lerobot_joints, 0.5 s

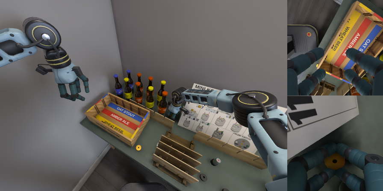R joints 85 27 -121 64 -79 58 77, 553 -208 738, 0 0 -100, -75 66 0, 0, tips 20 -4 130, 19 7 130, -19 4 129, -19 -5 129. L joints 122 60 -103 107 -71 100 46, 438 264 1072, 0 0 -100, 100 0 0, 30, tips 18 23 131, 19 -23 131, -19 -23 131, -19 23 131. Torso joints 665. Base. Head 0 45. Camera 136 0 1367, 70 0 -71, 0 -100 0
{"right_j1.pos": 84.8, "right_j2.pos": 26.8, "right_j3.pos": -120.9, "right_j4.pos": 64.5, "right_j5.pos": -78.9, "right_j6.pos": 58.1, "right_j7.pos": 77.1, "right_grip.pos": 0, "right_thumb_x.pos": 19.9, "right_thumb_y.pos": -4.3, "right_thumb_z.pos": 129.9, "right_index_x.pos": 18.6, "right_index_y.pos": 7.2, "right_index_z.pos": 130.1, "right_middle_x.pos": -18.6, "right_middle_y.pos": 4.1, "right_middle_z.pos": 128.6, "right_ring_x.pos": -18.6, "right_ring_y.pos": -4.8, "right_ring_z.pos": 128.6, "left_j1.pos": 122.1, "left_j2.pos": 60.3, "left_j3.pos": -103.1, "left_j4.pos": 106.6, "left_j5.pos": -70.6, "left_j6.pos": 99.7, "left_j7.pos": 46.3, "left_grip.pos": 27, "left_thumb_x.pos": 18.4, "left_thumb_y.pos": 23.1, "left_thumb_z.pos": 130.7, "left_index_x.pos": 18.6, "left_index_y.pos": -23.4, "left_index_z.pos": 131.1, "left_middle_x.pos": -18.6, "left_middle_y.pos": -22.6, "left_middle_z.pos": 131.1, "left_ring_x.pos": -18.6, "left_ring_y.pos": 22.6, "left_ring_z.pos": 130.9, "t1.pos": 664.8, "forward.pos": 0.0, "left.pos": 0.0, "turn_left.pos": 0.0, "pan.pos": -0.1, "tilt.pos": 45.0}

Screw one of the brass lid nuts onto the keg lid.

{"right_j1.pos": 93.3, "right_j2.pos": 31.2, "right_j3.pos": -120.1, "right_j4.pos": 73.0, "right_j5.pos": -78.0, "right_j6.pos": 63.9, "right_j7.pos": 79.6, "right_grip.pos": 0, "right_thumb_x.pos": 18.9, "right_thumb_y.pos": 6.1, "right_thumb_z.pos": 124.6, "right_index_x.pos": 18.6, "right_index_y.pos": -9.2, "right_index_z.pos": 121.7, "right_middle_x.pos": -18.6, "right_middle_y.pos": -9.7, "right_middle_z.pos": 121.6, "right_ring_x.pos": -18.6, "right_ring_y.pos": 8.1, "right_ring_z.pos": 121.2, "left_j1.pos": 121.9, "left_j2.pos": 60.4, "left_j3.pos": -103.2, "left_j4.pos": 106.8, "left_j5.pos": -70.7, "left_j6.pos": 99.5, "left_j7.pos": 46.4, "left_grip.pos": 28, "left_thumb_x.pos": 18.4, "left_thumb_y.pos": 23.3, "left_thumb_z.pos": 130.8, "left_index_x.pos": 18.6, "left_index_y.pos": -23.5, "left_index_z.pos": 131.1, "left_middle_x.pos": -18.6, "left_middle_y.pos": -22.9, "left_middle_z.pos": 131.2, "left_ring_x.pos": -18.6, "left_ring_y.pos": 23.5, "left_ring_z.pos": 131.2, "t1.pos": 666.5, "forward.pos": -0.1, "left.pos": -0.1, "turn_left.pos": 0.0, "pan.pos": -0.1, "tilt.pos": 45.0}
